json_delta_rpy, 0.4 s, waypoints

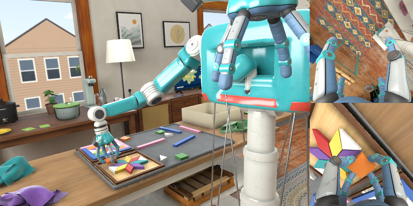R 380 -490 49, -12 13 -98, -6 -99 -13, 42, tips 0 -27 123, 28 0 123, 0 28 123, -28 0 123. L 498 292 448, 0 1 -100, -1 -100 -1, 126, tips 0 73 123, 73 0 123, 0 -73 123, -73 0 123. Base. Camera 804 466 479, -58 -79 -18, -80 60 -7

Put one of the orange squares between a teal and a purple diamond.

{"right": {"position": {"x": -0.2, "y": 0.3, "z": 0.1}, "rotation": {"roll": -0.2, "pitch": 0.2, "yaw": 0.3}, "grip": 0.22, "thumb": {"thumb_x": 0.0, "thumb_y": 9.9, "thumb_z": -3.8}, "index": {"index_x": -14.0, "index_y": 2.0, "index_z": -5.0}, "middle": {"middle_x": -1.0, "middle_y": -14.0, "middle_z": -5.0}, "ring": {"ring_x": 11.0, "ring_y": 2.0, "ring_z": -4.0}}, "left": {"position": {"x": -0.1, "y": -0.4, "z": 0.0}}}
